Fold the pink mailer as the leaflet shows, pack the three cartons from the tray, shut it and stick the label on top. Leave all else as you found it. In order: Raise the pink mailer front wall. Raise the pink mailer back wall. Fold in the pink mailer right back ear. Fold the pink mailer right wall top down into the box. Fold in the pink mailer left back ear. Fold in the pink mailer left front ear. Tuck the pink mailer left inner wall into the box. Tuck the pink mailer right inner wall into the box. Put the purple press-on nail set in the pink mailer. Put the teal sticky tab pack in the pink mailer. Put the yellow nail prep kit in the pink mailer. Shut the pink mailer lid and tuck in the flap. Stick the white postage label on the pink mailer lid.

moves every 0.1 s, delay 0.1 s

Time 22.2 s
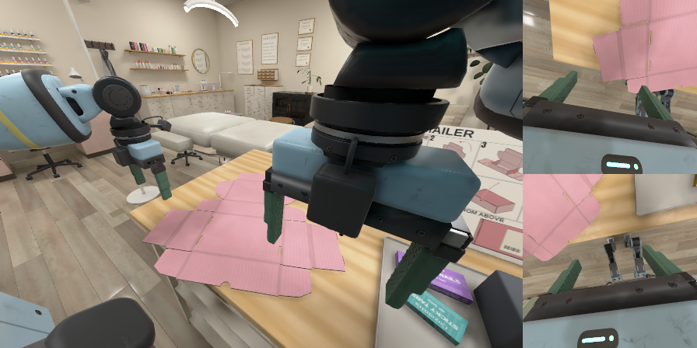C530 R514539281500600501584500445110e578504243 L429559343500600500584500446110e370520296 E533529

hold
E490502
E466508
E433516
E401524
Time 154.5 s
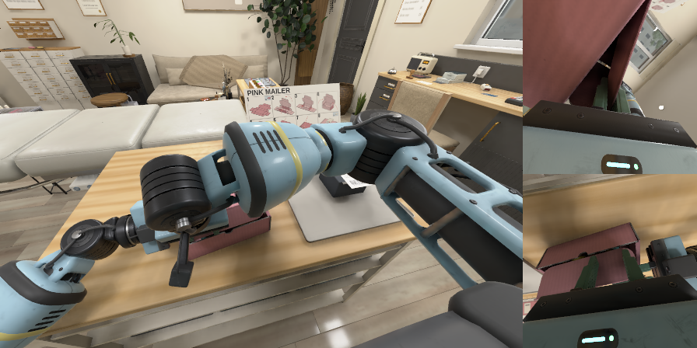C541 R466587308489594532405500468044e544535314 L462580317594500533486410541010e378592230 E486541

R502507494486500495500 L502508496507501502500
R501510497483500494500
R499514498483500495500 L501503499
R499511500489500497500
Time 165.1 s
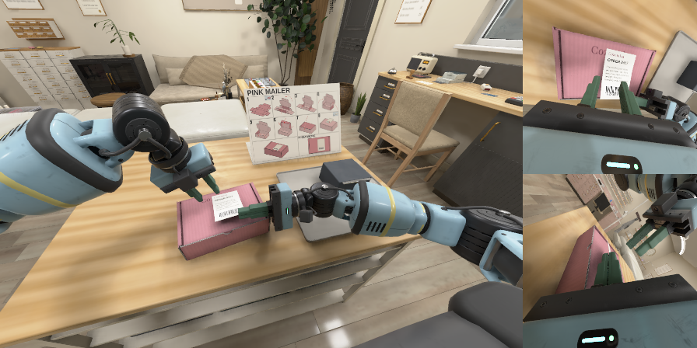C541 R483587319402506483489406533000e606574295 L466576328519596520592475532035e392547271 E486541

R500502499 L519518516499497522500
L511526509500498513500
L504530503500499505500
L500527499
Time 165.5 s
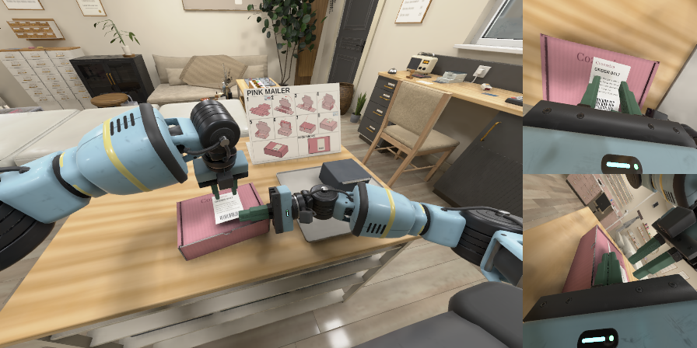C541 R483588319402506483488407536000e606574295 L473585334492598519593500536035e413541282 E486541

R500499500500500500516 L500520499
R501496499 L500509499
R501493498 L500504500
R501496498
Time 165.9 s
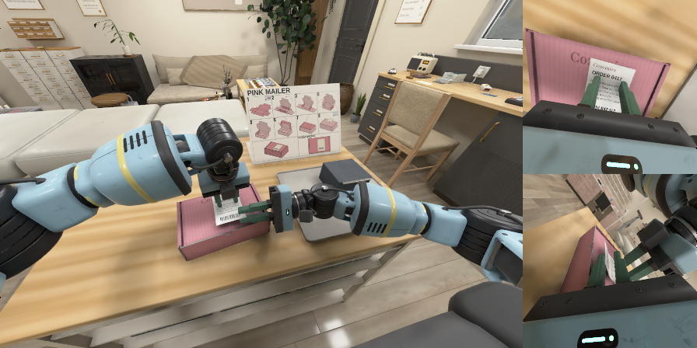C541 R484587319402506483488407535016e606573296 L473591334492598519593500536034e413545282 E486541

R501497498
R505498498
R510496500500500500504
R518493500
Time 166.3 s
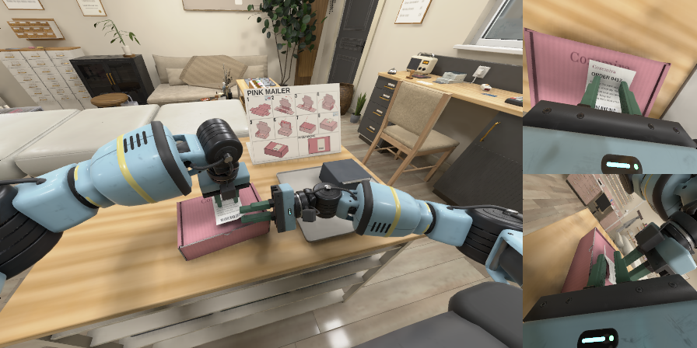C541 R485585318402506483488407535016e608572295 L473591334493598519593500536034e413545282 E486541

R526488500500500500522
R536479499
R541472499500500500516
R536475499
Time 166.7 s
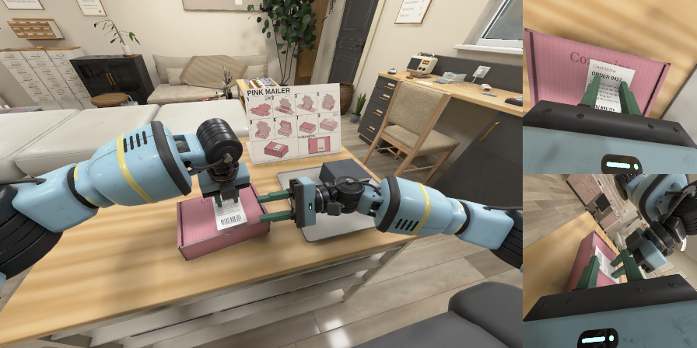C541 R498578318402506483488407536047e617567290 L473591334493598519593500536034e413545282 E486541

R525482500500499500500
R513490500
hold
hold
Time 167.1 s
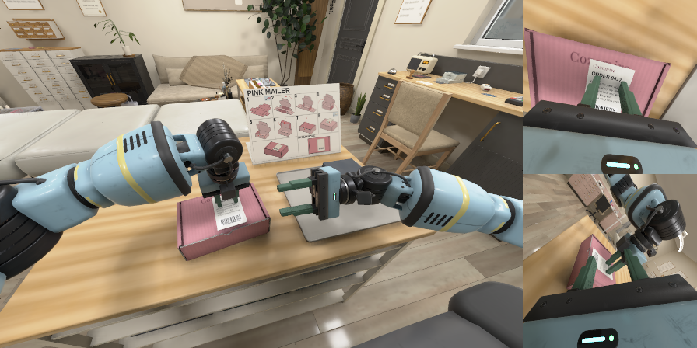C541 R508571318402506483488407535050e625560284 L473591334493598519593500536035e413545282 E486541

hold
hold
L499496502
L497490506
L494490517
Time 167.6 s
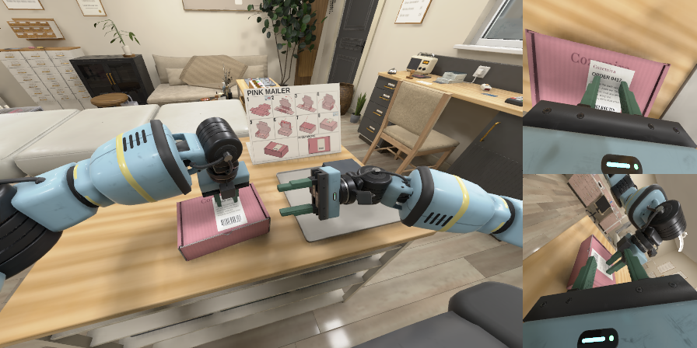C541 R508571318402506483488407536050e625560284 L473590334492598519593500536035e413545282 E486541

L491497524
L493507518
L496513508
L499510502
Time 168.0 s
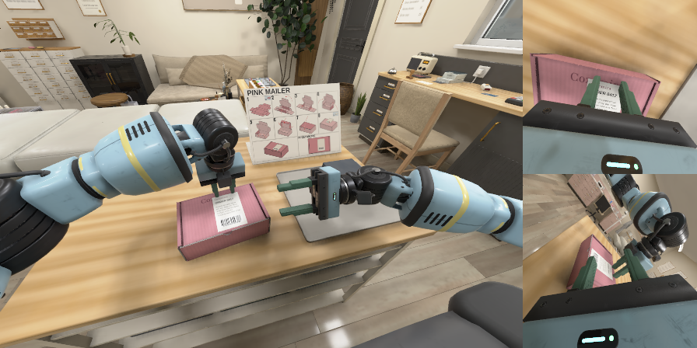C541 R508571318402506483488407536050e625560284 L470591342492598519593500536035e415544282 E486541

L500504500
L500497498
L502490494
L508488480
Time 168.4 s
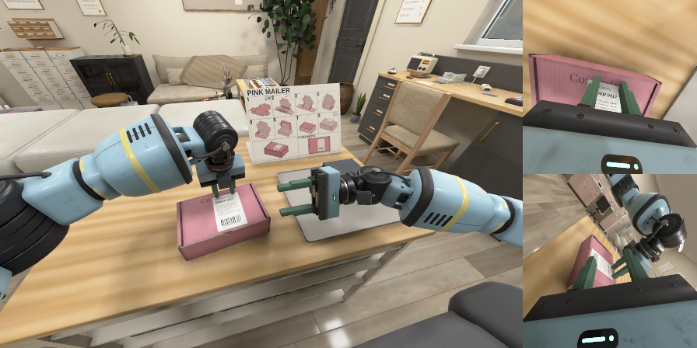C541 R508571317402506483488407536050e625560284 L470590341493598519593500536035e415544282 E486541

L514492465
L516498458
L516504460500500500500
L510512474
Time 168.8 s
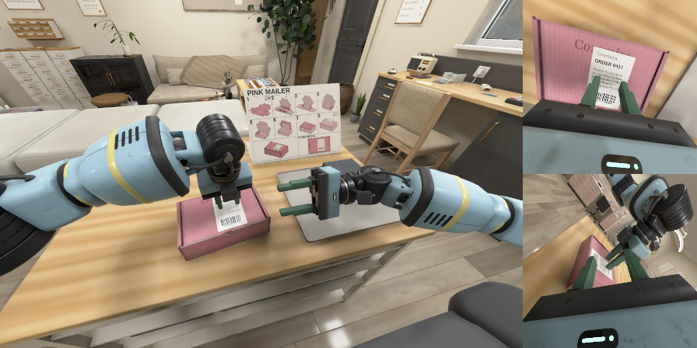C541 R508571318402506483488407535050e625560284 L476588327492598519593500536035e412543282 E486541

L504517489
L501513498
hold
hold
hold
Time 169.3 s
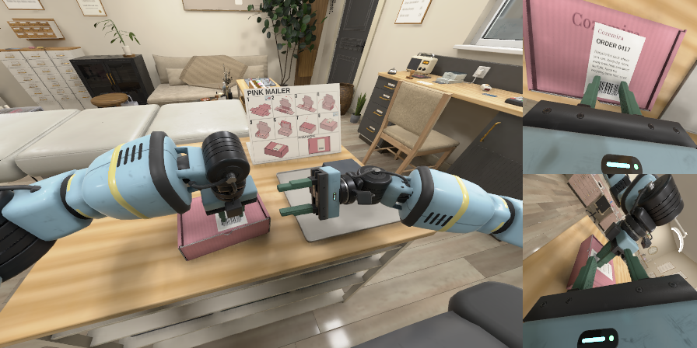C541 R508571318402506483488407535050e625560284 L478592322493598519593500536034e412546281 E486541

L500492500
L497480499500500500504
L484469494
L468467486500500500506e469479487
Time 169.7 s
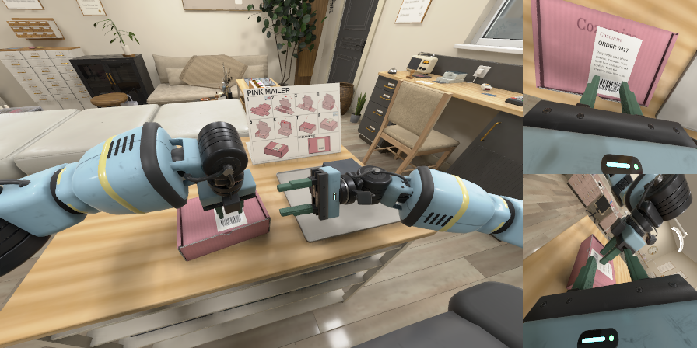C541 R508571317402506483488407536050e625560284 L476586321493598519593500536038e411544281 E486541

L457469482e461478481
L453474480499500500505e458473475
L452476479e458477471
L454476479e460485469
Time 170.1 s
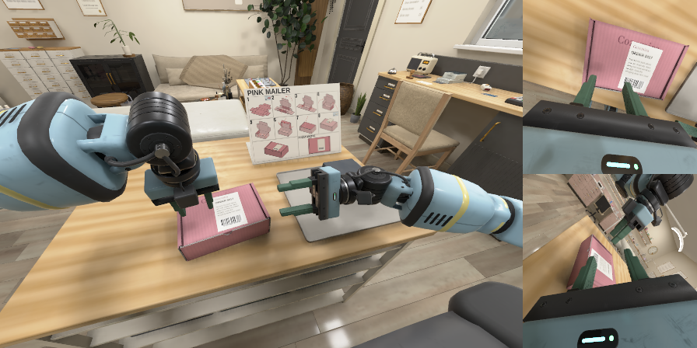C541 R508571318402506483488407535050e625560284 L461575315493598519593500536048e396534273 E486541

L463481483
L472487488
L486493494500500501500
L496498498500500501503
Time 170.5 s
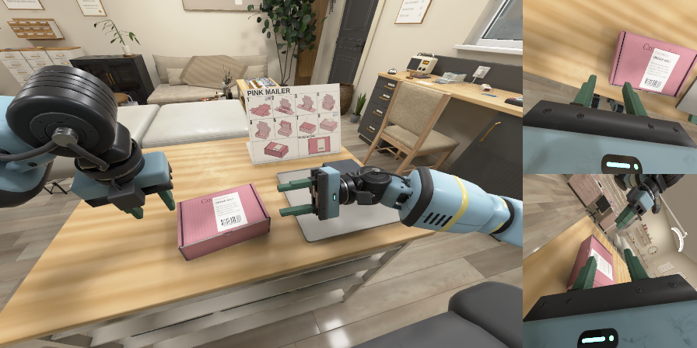C541 R508571318402506483488407535050e625561284 L444567307493598519593500536048e382530262 E486541

hold
hold
hold
hold
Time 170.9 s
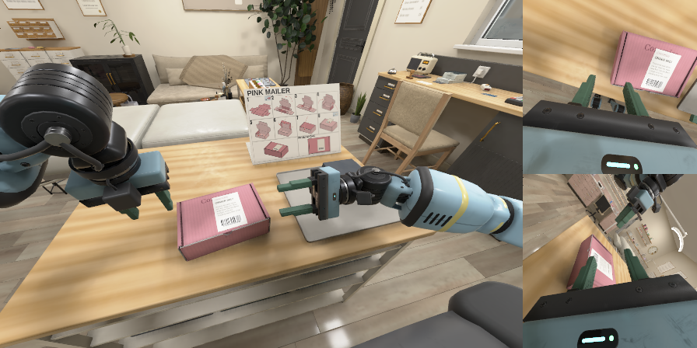C541 R508571318402506483488407536050e625561284 L443566307492598519593500536051e381530261 E486541

hold
hold
hold
hold
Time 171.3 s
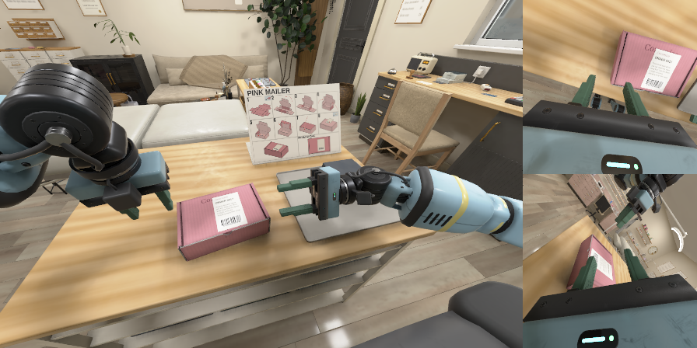C541 R508571318402506483488407535050e625561284 L443566307492598519593500536051e381530261 E486541

done
